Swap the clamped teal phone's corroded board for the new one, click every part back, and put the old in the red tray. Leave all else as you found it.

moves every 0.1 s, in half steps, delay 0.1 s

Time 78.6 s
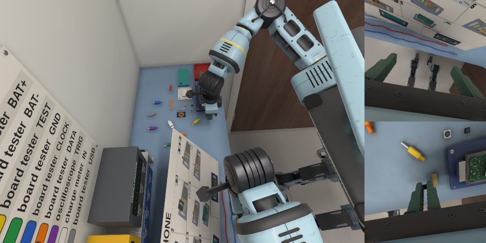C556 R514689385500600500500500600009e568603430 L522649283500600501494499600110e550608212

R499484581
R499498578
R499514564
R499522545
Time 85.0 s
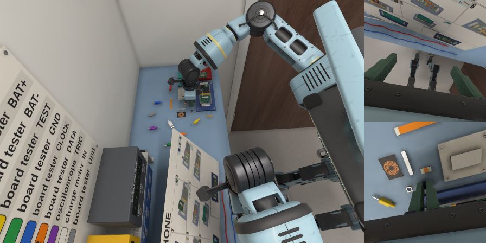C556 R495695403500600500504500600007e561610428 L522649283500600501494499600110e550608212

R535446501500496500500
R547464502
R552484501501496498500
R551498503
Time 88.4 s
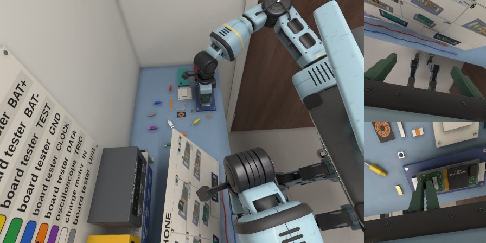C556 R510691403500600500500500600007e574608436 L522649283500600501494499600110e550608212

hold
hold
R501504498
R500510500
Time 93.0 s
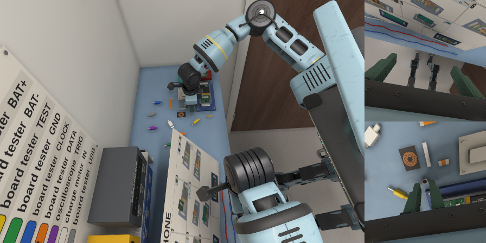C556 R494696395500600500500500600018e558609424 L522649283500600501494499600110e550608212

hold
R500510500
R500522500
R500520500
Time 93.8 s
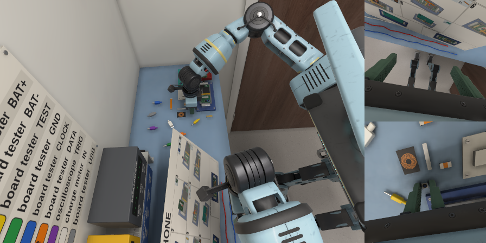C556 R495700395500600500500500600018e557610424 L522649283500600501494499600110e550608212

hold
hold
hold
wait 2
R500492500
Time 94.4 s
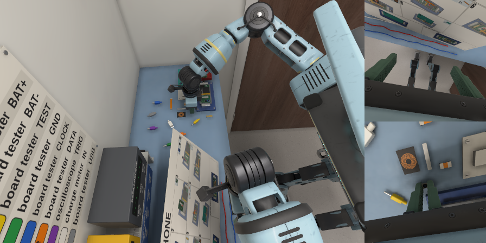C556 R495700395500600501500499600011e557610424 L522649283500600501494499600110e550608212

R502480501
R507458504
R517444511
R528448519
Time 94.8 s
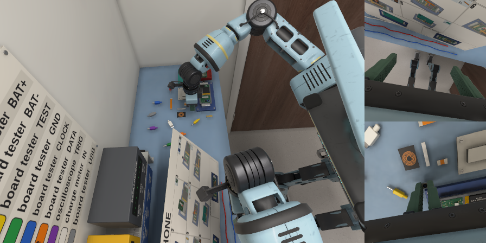C556 R497690396499600500500500600011e561607426 L522649283500600501494499600110e550608212

R540464526
R542484530
R541498529
R533512522
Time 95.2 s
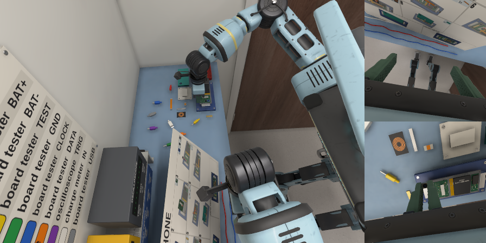C556 R505687401499600500500500600011e570606433 L522649283500600501494499600110e550608212

R522522514
R510520507
R503514502
hold
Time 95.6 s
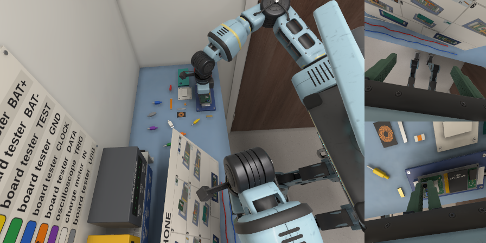C556 R508691403500600500500500600011e572608435 L522649283500600501494499600110e550608212

hold
hold
R500504500
R500510500
R500512500
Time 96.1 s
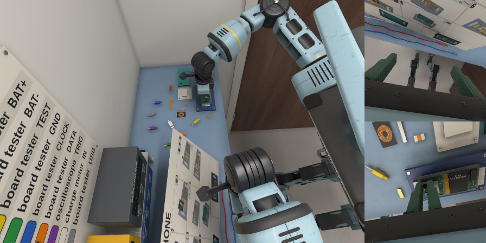C556 R508692403500600500500500600011e572608435 L522649283500600501494499600110e550608212

R500512500
R500512500
R500516500
R502512501
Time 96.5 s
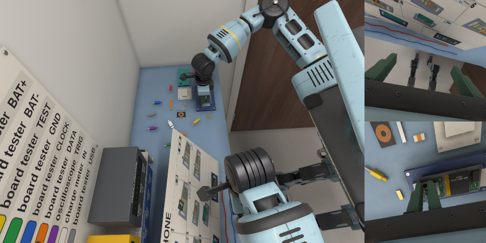C556 R508693403499600501500499600011e571609435 L522649283500600501494499600110e550608212

R500508500
R500506500
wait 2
R500502500
R500498500
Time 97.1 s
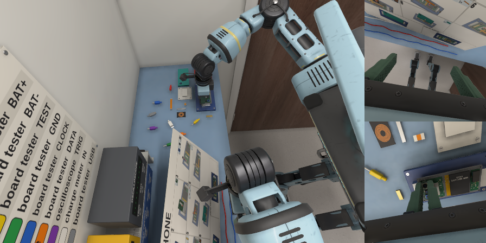C556 R508693403500600500500500600011e571609435 L522649283500600501494499600110e550608212

R500496500
hold
hold
R500498500500500500510
R500498500500500500504
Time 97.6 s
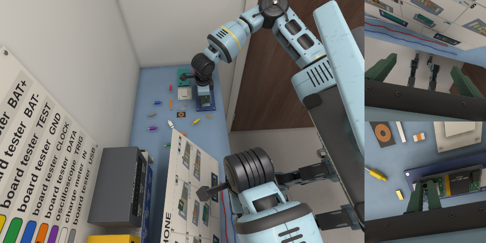C556 R508693403500600500500500600020e571609435 L522649283500600501494499600110e550608212

R500500500
hold
hold
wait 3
R500492500
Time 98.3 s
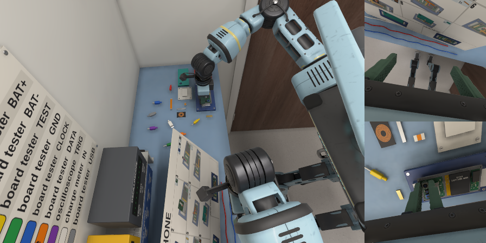C556 R508693403500600500500500600015e571609435 L522649283500600501494499600110e550608212

R501482498
R505476489
R508476477500500500503
R514484461
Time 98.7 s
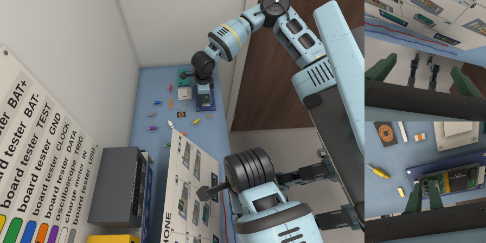C556 R508689402500600500500500600015e572607435 L522649283500600501494499600110e550608212

R519494450
R520508444
R520520444
R517538456
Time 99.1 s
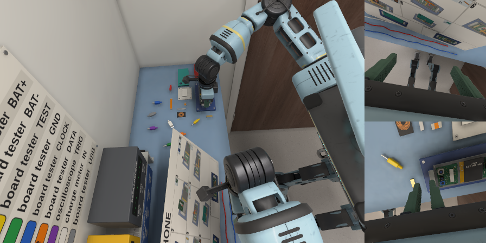C556 R513690390500600501500499600018e569604431 L522649283500600501494499600110e550608212

R511546469
R505532484
hold
hold
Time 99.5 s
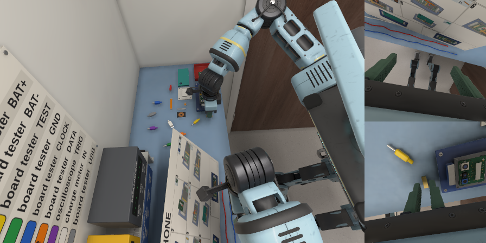C556 R514696385500600500500500600018e566605429 L522649283500600501494499600110e550608212

hold
R500510500
R500520500
R500520500
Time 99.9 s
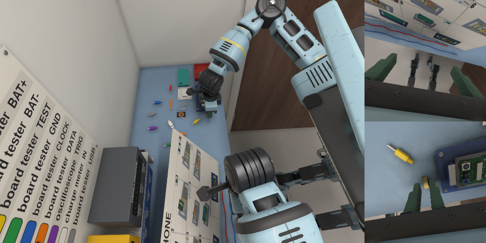C556 R514698385500600500500500600018e565605429 L522649283500600501494499600110e550608212

R500512500
hold
hold
R500500500500500500482
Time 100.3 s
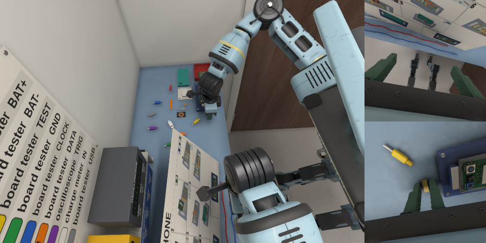C556 R514700385500600500500500600018e565606429 L522649283500600501494499600110e550608212

hold
hold
hold
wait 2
R500492500
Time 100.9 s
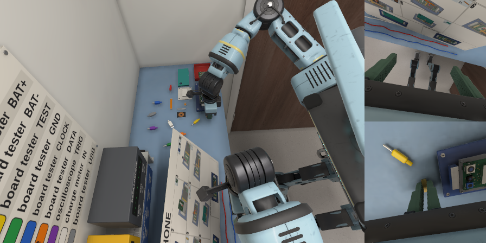C556 R514700385500600500500500600009e565606429 L522649283500600501494499600110e550608212

R499480502
R500460512
R499444523
R498450539
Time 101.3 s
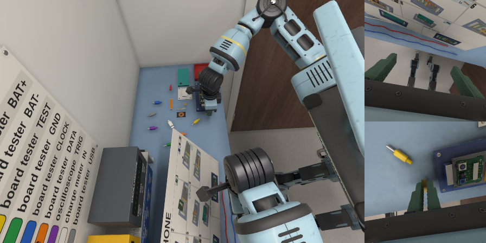C556 R514690389500600500500500600009e569604431 L522649283500600501494499600110e550608212

R496466550
R495484559
R496498557
R496510546
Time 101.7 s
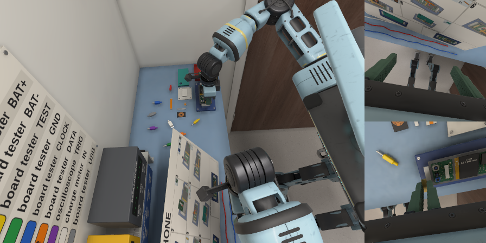C556 R513687399500600500500500600009e576606436 L522649283500600501494499600110e550608212

R497518529
R497518515
R499512504
R500506500
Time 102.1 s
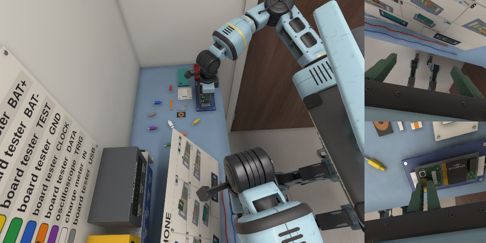C556 R513691403500600500500500600009e576608438 L522649283500600501494499600110e550608212

hold
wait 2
R500506500
R500510500
R500510500
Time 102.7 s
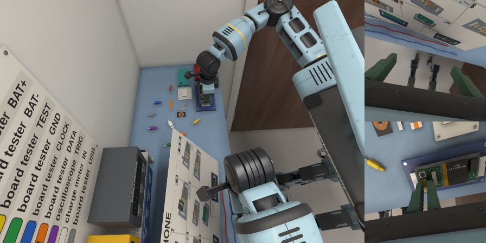C556 R513692403500600500500500600009e576609438 L522649283500600501494499600110e550608212

R500506500
R500504500
hold
hold
R500502500500500500510
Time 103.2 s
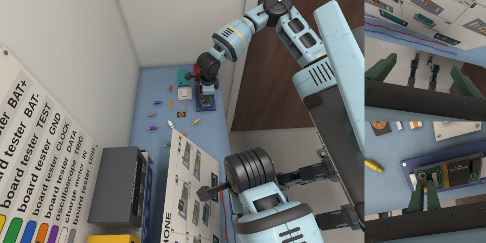C556 R513693403500600500500500600009e575609438 L522649283500600501494499600110e550608212

R500500500500500500505
hold
hold
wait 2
R500494500
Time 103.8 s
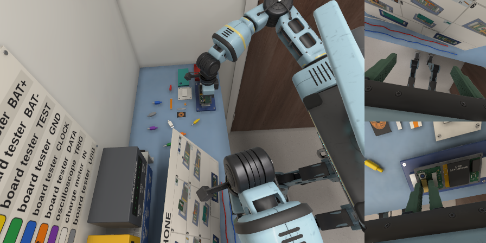C556 R513693403500600500500500600014e575609438 L522649283500600501494499600110e550608212

R500488500
R500490500
R500496500500500500486
R500502500
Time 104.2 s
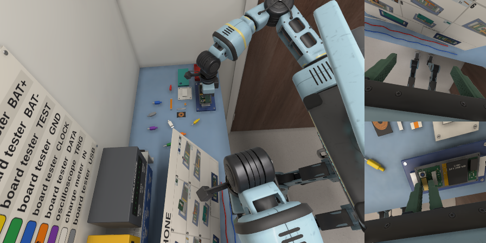C556 R513691403500600500500500600001e576608438 L522649283500600501494499600110e550608212

R500504500
R500510500
R500512500
hold
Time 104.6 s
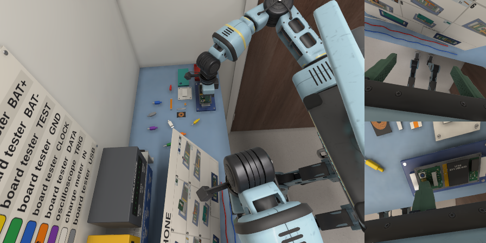C556 R513692403500600500500500600000e576609438 L522649283500600501494499600110e550608212

R500506500
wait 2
R500514500
R500520500
R500514500
R500506500
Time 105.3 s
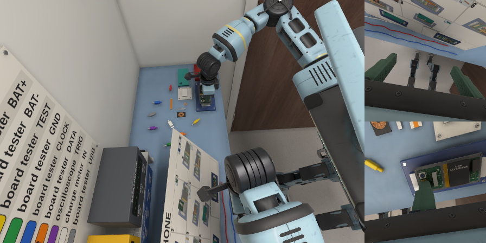C556 R513693403500600501500499600000e575609437 L522649283500600501494499600110e550608212

R500504500
hold
hold
R498494499500500500517
R497484501500496500500
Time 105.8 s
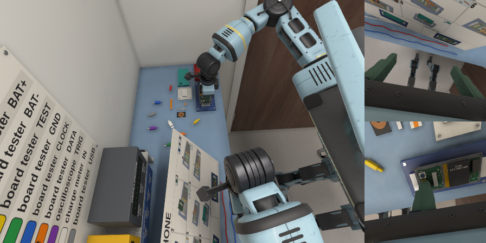C556 R513692403500600501500500600000e575609437 L522649283500600501494499600110e550608212

R487478501499474502500
R477478502500448500500
R462484504500426500500
R446492503500412500500
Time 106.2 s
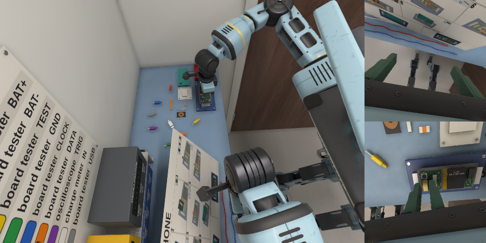C556 R509688404500600500474500596017e573608436 L522649283500600501494499600110e550608212

R436500503500404500500
R433506504500402500500
R436516503500404500500
R440524504500404500500
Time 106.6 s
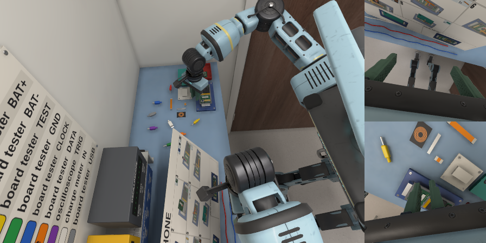C556 R496688405500600500418500557017e563612430 L522649283500600501494499600110e550608212

R453534502502416501500
R467540502501430503500
R482530502501458503500
hold
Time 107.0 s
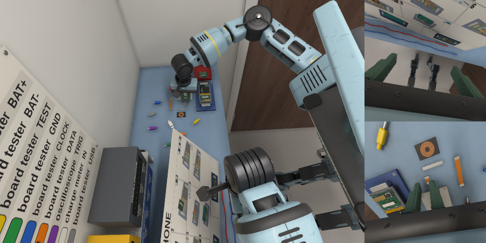C556 R487696405500600500400500503017e556617427 L522649283500600501494499600110e550608212

R500500500500498500500
hold
hold
R500512500
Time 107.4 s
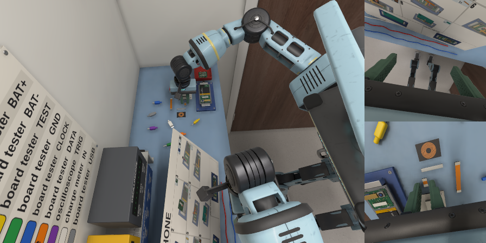C556 R487696405500600500400500500017e556617427 L522649283500600501494499600110e550608212

R500522500
R502522501
R500512500
hold
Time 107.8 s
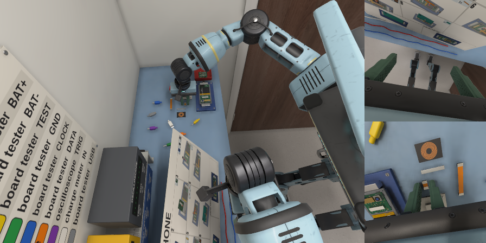C556 R487700405500600500400500500017e556619427 L522649283500600501494499600110e550608212

hold
R500500500500500500483
hold
hold
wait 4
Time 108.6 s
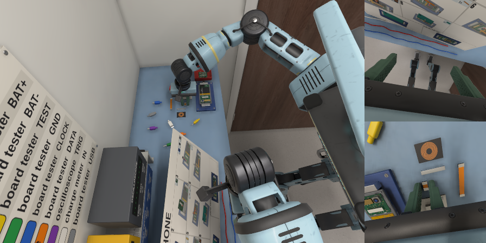C556 R487700405500600500400500500009e556619427 L522649283500600501494499600110e550608212

hold
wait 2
R500492500
R502480501
R514458504
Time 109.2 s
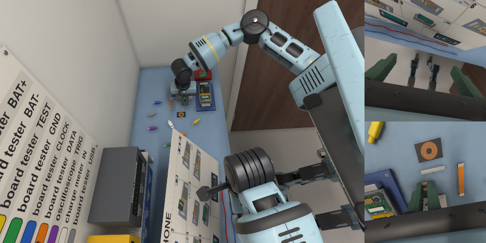C556 R487698405500600500400500500009e556618427 L522649283500600501494499600110e550608212

R528442509
R547446516
R561464521
R568484523
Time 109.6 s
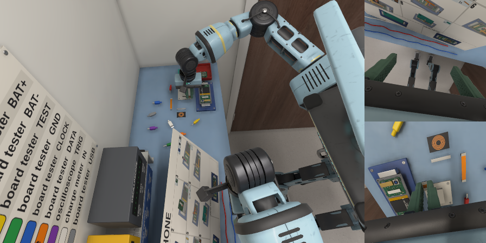C556 R496688408500600500400500500009e566614434 L522649283500600501494499600110e550608212

R568498523
R554512519
R537522513
R517522507
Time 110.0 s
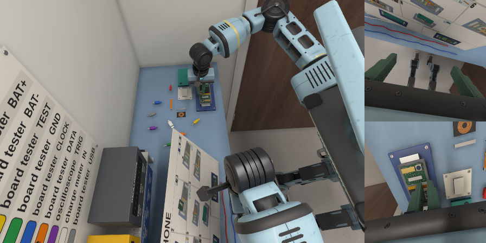C556 R508690412500600500400500500009e577617441 L522649283500600501494499600110e550608212

R503512502
R500506500
hold
hold
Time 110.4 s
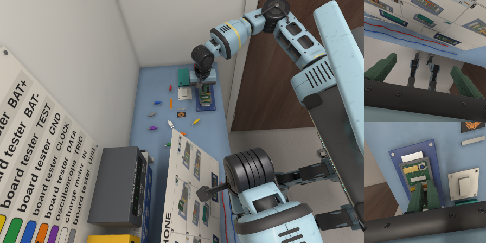C556 R508691412500600500400500500009e577618442 L522649283500600501494499600110e550608212

hold
R500504500
R500508500
R500512500
R500512500
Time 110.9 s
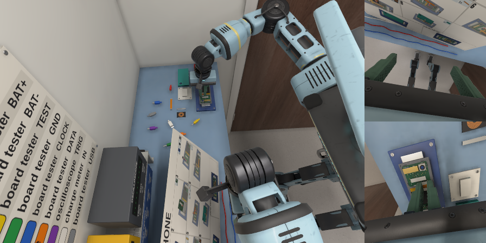C556 R508693412500600500400500500009e577618442 L522649283500600501494499600110e550608212

R500512500
R500514500
R500512500
R500508500
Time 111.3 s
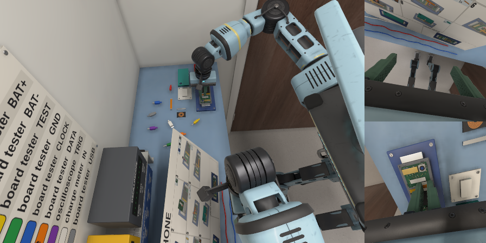C556 R508693412500600500400500500009e576618442 L522649283500600501494499600110e550608212

R502506501
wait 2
R500502500
R500498500
hold
